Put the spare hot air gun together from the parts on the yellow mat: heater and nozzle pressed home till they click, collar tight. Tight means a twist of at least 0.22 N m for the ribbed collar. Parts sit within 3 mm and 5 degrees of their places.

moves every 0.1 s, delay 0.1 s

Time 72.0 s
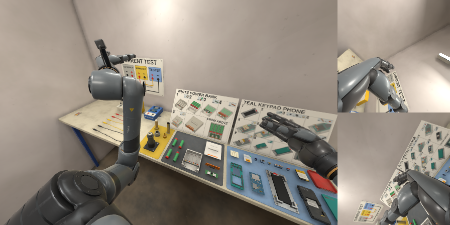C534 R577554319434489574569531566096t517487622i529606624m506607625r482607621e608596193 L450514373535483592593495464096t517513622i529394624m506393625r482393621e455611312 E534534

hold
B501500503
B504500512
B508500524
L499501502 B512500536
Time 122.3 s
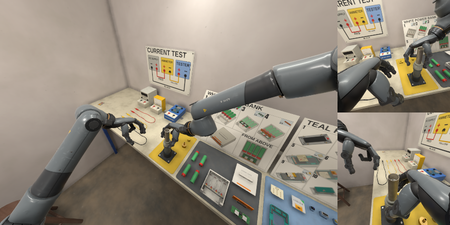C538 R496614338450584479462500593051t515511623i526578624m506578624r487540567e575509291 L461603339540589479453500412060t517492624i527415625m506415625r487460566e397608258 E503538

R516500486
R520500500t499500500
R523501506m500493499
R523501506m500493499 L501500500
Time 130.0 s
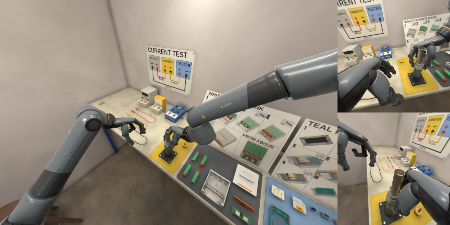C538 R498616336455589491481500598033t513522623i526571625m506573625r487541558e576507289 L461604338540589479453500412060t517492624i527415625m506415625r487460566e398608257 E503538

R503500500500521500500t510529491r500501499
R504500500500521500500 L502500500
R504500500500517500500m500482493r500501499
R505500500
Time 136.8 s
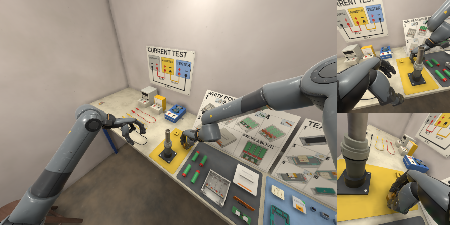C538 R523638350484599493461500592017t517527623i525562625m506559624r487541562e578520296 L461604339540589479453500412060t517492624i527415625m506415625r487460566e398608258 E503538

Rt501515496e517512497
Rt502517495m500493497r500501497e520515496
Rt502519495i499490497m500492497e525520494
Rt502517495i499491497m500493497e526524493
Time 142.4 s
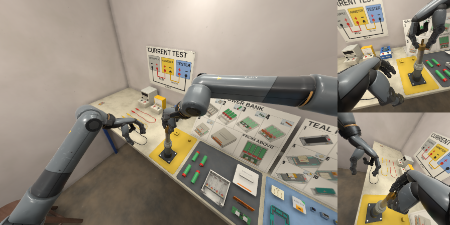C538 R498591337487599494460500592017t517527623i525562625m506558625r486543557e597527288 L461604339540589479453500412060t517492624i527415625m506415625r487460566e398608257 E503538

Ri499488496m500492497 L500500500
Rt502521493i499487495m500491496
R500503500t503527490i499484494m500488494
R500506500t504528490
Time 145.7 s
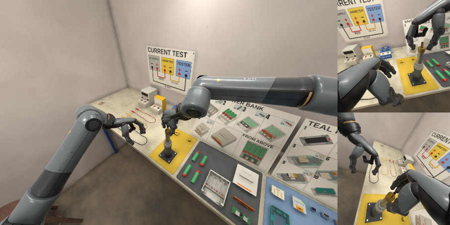C538 R499592338487599494460500592045t517517623i526577624m506578624r487540566e598527287 L461604338540589479453500412060t517492624i527415625m506415625r487460566e398608257 E503538

R524479501498500504500t500487500i501513500m500512500
R533480499497501507500
R539486497496501509500
R542499496496501510500
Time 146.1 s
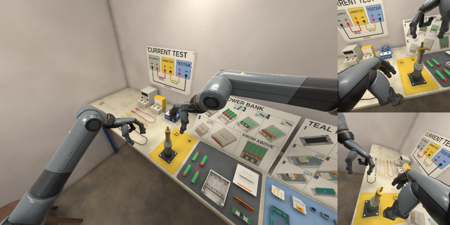C538 R510584337480597491461500592069t516504624i527590624m506589624r487540566e606528279 L461604338540589479453500412060t517492624i527415625m506415625r487460566e398608257 E503538

R542512496496501511500
R540524496495501511500
R537533496496501510500
R529535497497501507500
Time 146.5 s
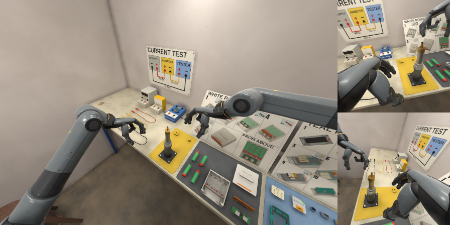C538 R527591335464592486462500593070t516504623i528590624m506590624r487540566e618534262 L461604338540589479453500412060t517492624i527415625m506415625r487460566e398608257 E503538

R520533498498501505500
R510524499
R502515500
R499507500e501507501
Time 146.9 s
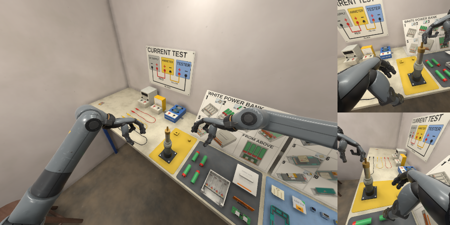C538 R535603334458589484463499593070t516504623i528590624m506590624r487540566e622540255 L461604338540589479453500412060t517492624i527415625m506415625r487460566e397608257 E503538

Re500505501
hold
hold
hold
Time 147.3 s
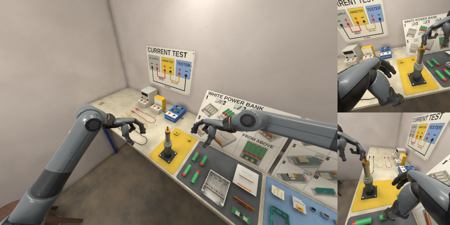C538 R534604334458589484463499593070t516504623i528590624m506590624r487540566e622541256 L461604338540589479453500412060t517492624i527415625m506415625r487460566e397608257 E503538

hold
hold
hold
hold
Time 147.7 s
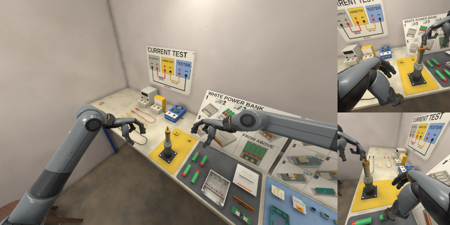C538 R534604334458589484463499593070t516504623i528590624m506590624r487540566e622541256 L461604338540589479453500412060t517492624i527415625m506415625r487460566e398608257 E503538

hold
hold
hold
hold
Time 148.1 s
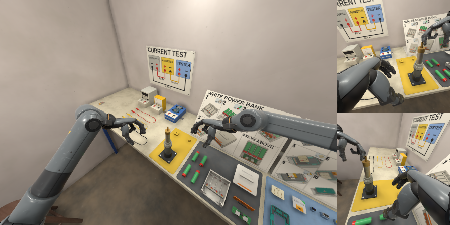C538 R534604334458589484463499593070t516504623i528590624m506590624r487540566e622541256 L461604338540589479453500412060t517492624i527415625m506415625r487460566e398608257 E503538

done
